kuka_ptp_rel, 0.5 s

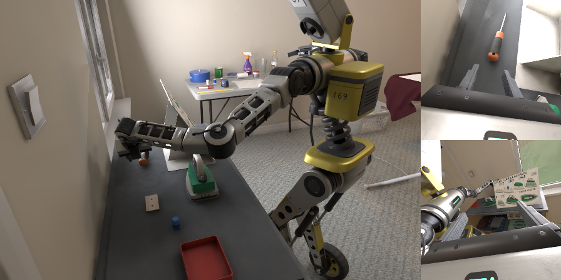R joints 11 50 25 114 -38 89 -35, 317 -248 356, 0 100 -7, 98 -2 -17, 110. L joints -4 66 22 65 96 -77 122, 409 595 88, 54 -32 -78, -43 -90 7, 52. Torso joints 399. Base. Camera -467 956 574, 70 -57 -43, -64 -76 -4

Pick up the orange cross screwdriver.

L: PTP_REL {A1 20.95, A2 -2.25, A3 -19.20, A4 -1.02, A5 -5.78, A6 0.70, A7 0.43}
